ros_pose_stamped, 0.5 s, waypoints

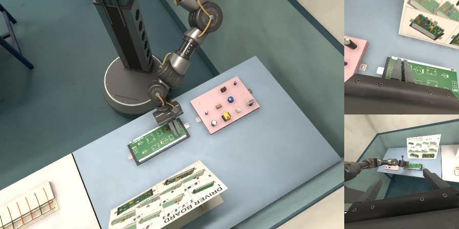R 334 47 613, 28 78 -56, 92 -39 -9, 110. L 520 504 78, 47 45 -76, 69 -72 0, 5. Camera 787 626 1037, -33 -16 -93, -26 96 -7
right_pose: {position: {x: 0.3338, y: 0.0472, z: 0.6126}, orientation: {x: -0.749, y: -0.469, z: -0.367, w: 0.290}}
right_gripper: {position: 0.1100}
left_pose: {position: {x: 0.5200, y: 0.5041, z: 0.0777}, orientation: {x: -0.870, y: -0.349, z: -0.323, w: 0.131}}
left_gripper: {position: 0.0050}

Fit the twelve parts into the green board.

right_pose: {position: {x: 0.3334, y: 0.0475, z: 0.6127}, orientation: {x: -0.749, y: -0.469, z: -0.367, w: 0.290}}
left_pose: {position: {x: 0.5218, y: 0.5037, z: 0.0673}, orientation: {x: -0.870, y: -0.348, z: -0.324, w: 0.131}}
left_gripper: {position: 0.0000}
